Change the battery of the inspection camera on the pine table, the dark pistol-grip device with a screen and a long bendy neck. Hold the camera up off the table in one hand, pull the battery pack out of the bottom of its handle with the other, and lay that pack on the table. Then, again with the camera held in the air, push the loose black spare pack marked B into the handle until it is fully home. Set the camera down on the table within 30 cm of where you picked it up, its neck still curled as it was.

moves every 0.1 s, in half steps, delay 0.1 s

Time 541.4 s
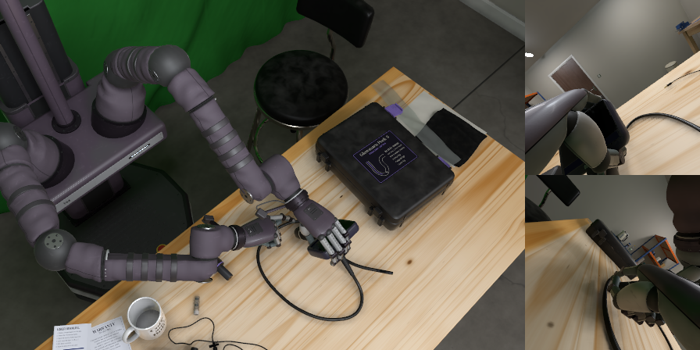C559 R507855409542591503578462550000t534589606i530619639m505531567r492530561l478530556e375809383 L538830388533588465439548563041t514483638i522422639m505432638r488425636l473409620e443748474

R499506503
R498506501i500498501
R498504501i500497501
Ri500497502
Ri500496502
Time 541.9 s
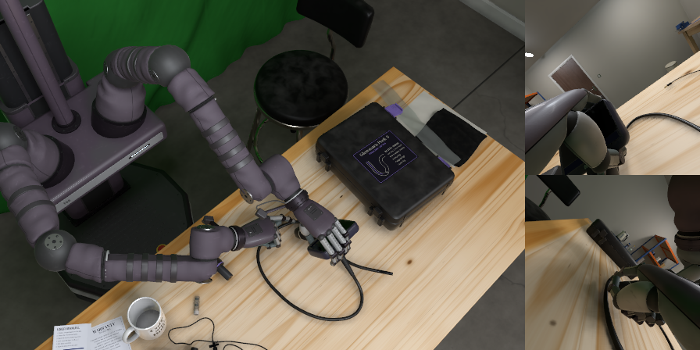C559 R507856409542591503578462550000t534589606i529619639m505531567r492530561l478530556e375810382 L538830388533588465439548563041t514483638i522422639m504432638r488425636l473409620e443748474

hold
hold
R498492501
R495482498
R492466494
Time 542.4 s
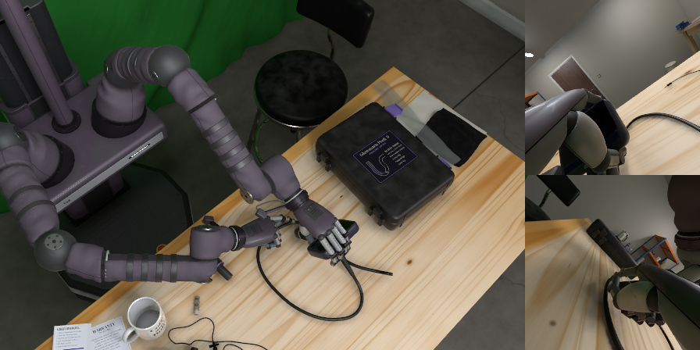C559 R507856409542591503578462550000t534589606i530618640m505531567r492530561l478530556e375810382 L538830388533588465439548563041t514483638i522422639m504432638r488425636l473409620e443749474

R485456488499500503500i500499500
R472452474498502505500i500501499 Lt502461489m499503499
R458454457495502510500i500502499
R444458443494504513500
R435458436493504515500
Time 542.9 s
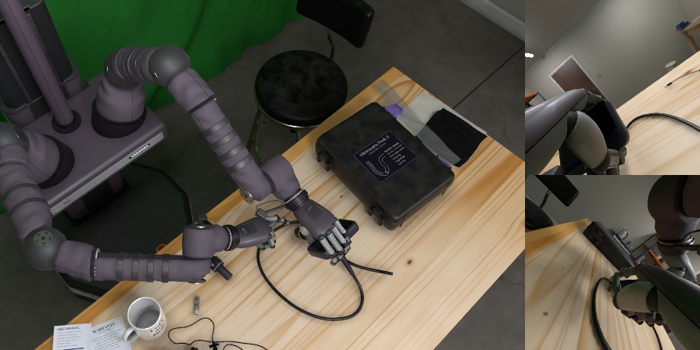C559 R501847403539592500580466550000t534589606i529617640m505531567r492530561l478530556e371803380 L539830388533588465439548563041t514483638i522422639m504432638r488425636l473409620e443748474

R431454435495506517500
R427444436496508518500
R425430443498510520500
R424420446500512519500
R425412450502514518500
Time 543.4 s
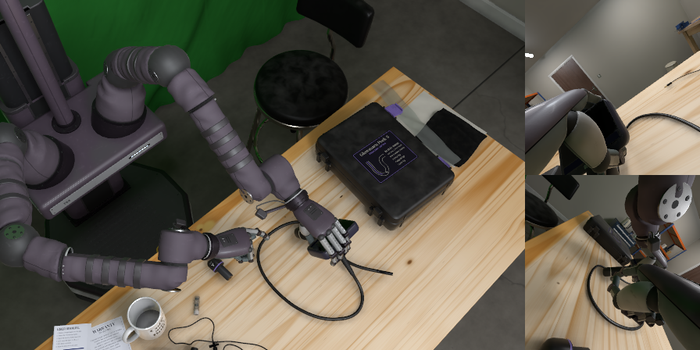C559 R485836389527596495586479547000t534589606i529617640m505531567r492530561l478530556e360789377 L538830388533588465439548563041t514483638i522422639m504432638r488425636l473409620e443748474

R424408452502516518500
R425406454504516518500
R425408456504516518500
R438424460503514516500
R452440472502510512500
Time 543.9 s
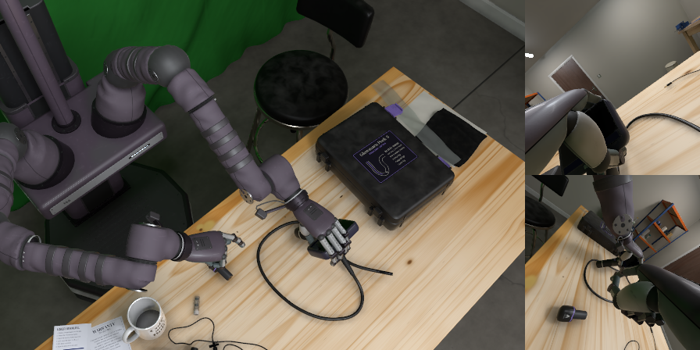C559 R469816378513599495593489536000t534589606i529617640m505531567r492530561l478530556e349773378 L538830388533588465439548563041t514483638i522422639m504432638r488425636l473409620e443749474

R473466484
R487484494
hold
hold
hold
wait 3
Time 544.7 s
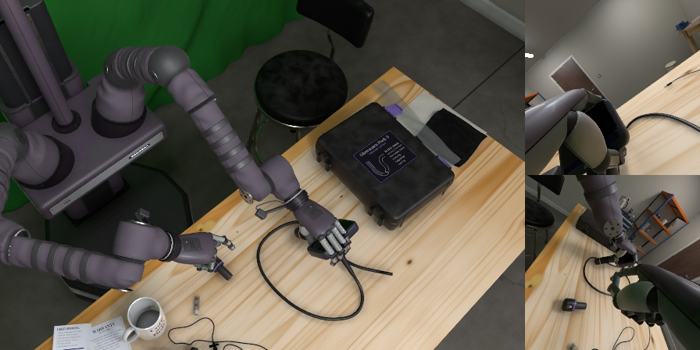C559 R464811375509600496594493532000t534589606i529617640m505531567r492530561l478530556e346768379 L538830388533588465439548563041t514483638i522422639m504432638r488425636l473409620e443749474

hold
L498498501499500498500t501480497i500512499m500501500r500503500l500502500
Lt500499500i500500501m500501500r500501500l500500501
Lt500502500i500498500m500498500r500498500l500498500
L499500503t500503500i500496500m500495500r500495500l500497500
Lt500512500i500491500m500486500r500490500l500490500
Lt501528500i500477501m499474501r500480500l500482498
Lt501534499i499469500m500468502r500475499l500484497
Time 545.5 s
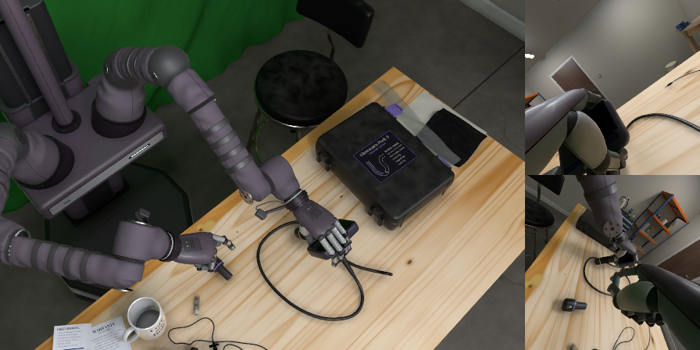C559 R464811375509600496594493533000t534589606i529617640m505531567r492530561l478530556e346768379 L539830388534587465439549563054t514490638i522416639m504426639r488419636l473403620e443749473

Lt501523499i499481500m500476501r500480500l500493499
Lt500509499i500496500m500489500l500499500
Li500505501
hold
Ll500501501
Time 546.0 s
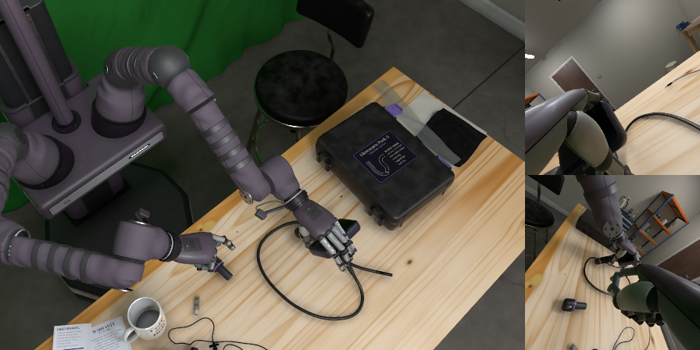C559 R464811375509599496594493533000t534589606i529617640m505531567r492530561l478530556e346768379 L539830388534587465440549563114t515522638i521391640m504394640r488393636l472388617e443749473

Ll500502501
hold
hold
Ll500502501
hold
hold
Ll501502501
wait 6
Ll501500500
Ll500501500
hold
Ll500502501
Ll500502501
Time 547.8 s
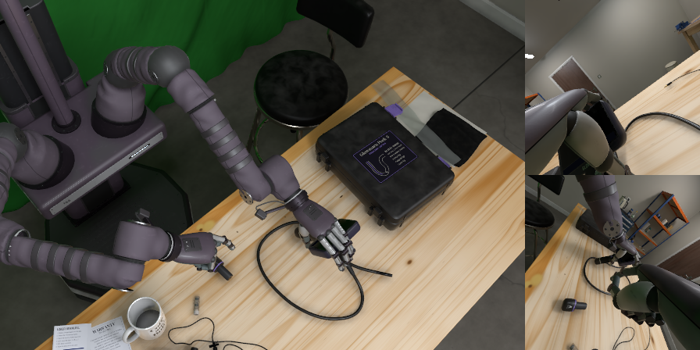C559 R464811375509600496594493533000t534589606i529617640m505531567r492530561l478530556e346768379 L538831388534587465440549563114t515522638i521393641m504394640r488393636l472392619e443749473

Ll500503502
Ll501504502
hold
hold
hold
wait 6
